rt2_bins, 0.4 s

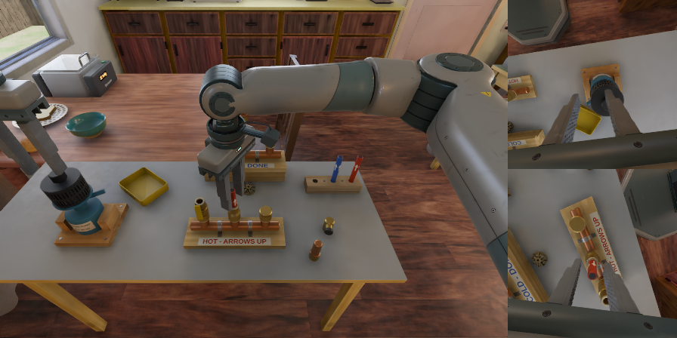R 515 50 145, 0 0 -100, -86 51 0, 40. L 497 410 258, 0 0 -100, 0 100 0, 45. Base. Head 0 43. Camera 138 2 590, 73 0 -69, 0 -100 0

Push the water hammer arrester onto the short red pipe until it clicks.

0 121 111 157 128 128 128 175 128 128 128 128 128 128 165 128 128 128 128 128
